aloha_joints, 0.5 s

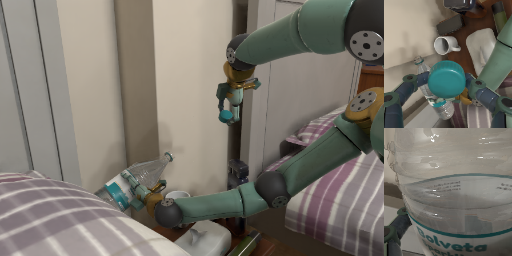R joints 56 6 -15 46 99 55 76, 646 -303 205, 66 -75 4, -23 -25 -94, 77, tips 0 -30 99, 0 58 89. L joints 152 -15 -119 74 -23 45 174, 398 -232 410, 10 -49 -87, -34 80 -49, 24, tips 0 17 96, 0 -19 96. Torso joints 130. Camera 504 416 605, -4 -95 -32, -100 4 0
[2.655, -0.257, -2.073, 1.285, -0.405, 0.788, 3.040, 0.29, 0.000, 0.017, 0.096, 0.000, -0.019, 0.096, 0.985, 0.111, -0.256, 0.807, 1.728, 0.964, 1.332, 0.93, 0.000, -0.030, 0.099, 0.000, 0.058, 0.089, 0.130]

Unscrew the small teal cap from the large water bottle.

[2.655, -0.257, -2.073, 1.287, -0.406, 0.786, 3.040, 0.12, 0.000, -0.011, 0.080, 0.000, 0.020, 0.066, 0.984, 0.111, -0.254, 0.813, 1.727, 0.965, 1.340, 0.75, 0.000, 0.005, 0.086, 0.000, -0.018, 0.076, 0.130]
